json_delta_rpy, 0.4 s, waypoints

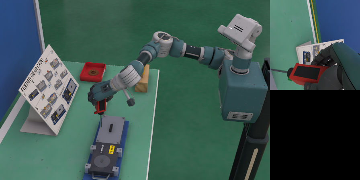R 643 99 250, 22 -49 -84, 90 44 -2, 36, tips 16 17 125, 20 68 126, 4 69 125, -12 70 121, -26 69 109. Base. Camera 400 1291 1236, 6 -79 -60, -99 -10 3

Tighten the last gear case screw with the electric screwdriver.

{"arm": {"position": {"x": -3.1, "y": -73.0, "z": -0.1}, "rotation": {"roll": -0.6, "pitch": 0.3, "yaw": -10.7}, "grip": 0.22, "thumb": {"thumb_x": -4.1, "thumb_y": 33.0, "thumb_z": -9.0}, "index": {"index_x": -0.3, "index_y": -19.2, "index_z": -6.0}, "middle": {"middle_x": 0.0, "middle_y": -10.0, "middle_z": -3.4}, "ring": {"ring_x": 0.3, "ring_y": -1.8, "ring_z": -0.2}, "little": {"little_x": 1.1, "little_y": -0.9, "little_z": 0.0}}, "base": {"forward": 0.5, "left": 0.2, "turn_left": 0.0}}
